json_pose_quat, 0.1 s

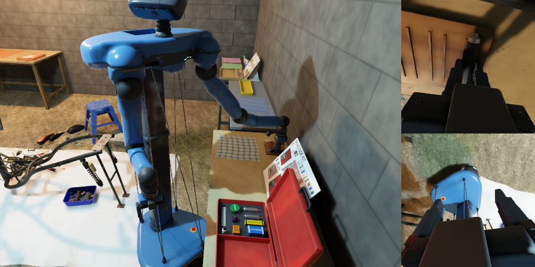R 299 -284 95, 0 0 -100, -34 -94 0, 94. L 317 694 26, -1 0 -100, 69 -72 -1, 23. Base. Camera 1003 -642 980, -64 58 -51, 66 75 2
{"right": {"position": [0.299, -0.284, 0.095], "rotation": [0.000, 0.985, -0.173, 0.002], "gripper": 0.094}, "left": {"position": [0.317, 0.694, 0.026], "rotation": [0.002, -0.928, -0.372, 0.004], "gripper": 0.023}, "base": [0.000, 0.000, 0.000]}

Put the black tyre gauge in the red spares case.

{"right": {"rotation": [0.000, 0.985, -0.173, 0.001]}, "left": {"rotation": [0.003, -0.928, -0.372, 0.003], "gripper": 0.009}}
